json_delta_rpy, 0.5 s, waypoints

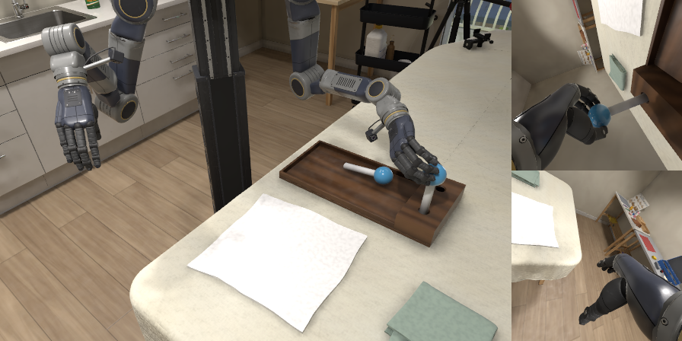R 343 -355 241, 0 0 -100, 100 0 0, 96, tips 15 -12 123, 21 106 124, 4 106 125, -13 107 122, -28 104 102. L 561 358 166, 76 53 -38, -58 82 -1, 44, tips 15 -18 124, 21 -78 125, 4 -78 126, -12 -72 122, -28 -73 109. Base. Camera 1160 -173 717, -78 17 -60, 25 97 -5

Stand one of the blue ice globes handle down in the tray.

{"right": {"position": {"x": 0.0, "y": 0.1, "z": 0.0}, "rotation": {"roll": 0.0, "pitch": -0.1, "yaw": 0.0}}, "left": {"position": {"x": -0.5, "y": 0.2, "z": -32.5}, "grip": 0.31, "thumb": {"thumb_x": 0.9, "thumb_y": -20.0, "thumb_z": -4.0}, "index": {"index_x": -0.8, "index_y": 12.4, "index_z": -1.9}, "middle": {"middle_x": -0.1, "middle_y": 8.3, "middle_z": -2.3}, "ring": {"ring_x": 0.0, "ring_y": 0.1, "ring_z": 0.0}, "little": {"little_x": 0.1, "little_y": 0.1, "little_z": 0.0}}, "base": {"forward": -0.1, "left": 0.0, "turn_left": 0.0}}
